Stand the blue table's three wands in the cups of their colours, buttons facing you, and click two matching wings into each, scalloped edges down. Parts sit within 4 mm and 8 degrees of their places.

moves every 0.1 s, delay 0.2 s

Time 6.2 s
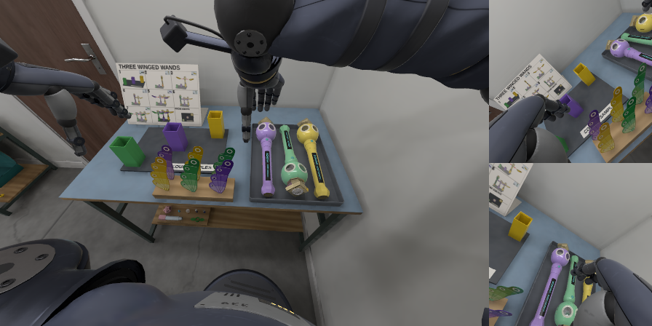C550 R507556327500600500522500598096t515488623i521606624m504606625r487607622l472604602e581516293 L432553315500600500478500402096t515512623i521394624m504394625r487393622l472396602e370529239 E512550

hold
R500499500 L500499500
R500495500e500495500 L500495500e500495500
R500490500e500490500 L500490500e500490500
R500486499e500486500 L501486500e500485500
R500482499e500483500 L501482499e500482500
R500478500e500479500 L500478499e500480501
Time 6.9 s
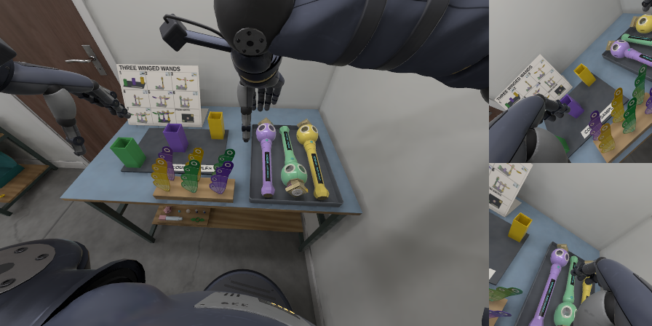C550 R507555328500600500522500598096t515488623i521606624m504606625r487607622l472604602e581516293 L431553315500600500478500402096t515512623i521394624m504394625r487393622l472396602e370528239 E512550

R501475500e500476499 L500474500e500478501
R500476500e500477499 L500475500e500478501
R500477500e500479500 L500478500e500479501
R500478500e500479500 L500479500e500479500
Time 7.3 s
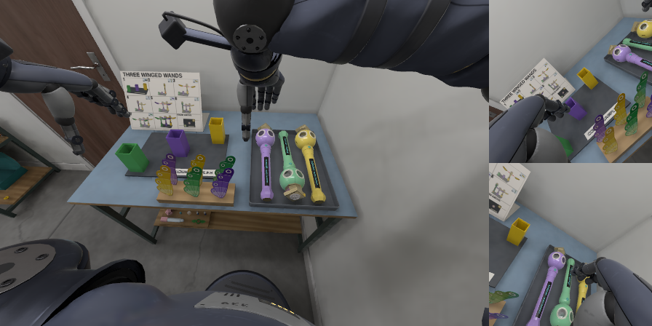C550 R507555327500600500522500598096t515488623i521606624m504606625r487607622l472604602e581516292 L432552315500600500478500402096t515512623i521394624m504394625r487393622l472396602e370528239 E512550

R500479500e500479500 L500479500e500479500
R501479500e500479500 L500479500e500479500
R501478500e500479500 L500479500e500479500
R500480500e500479500 L501480500e500479500
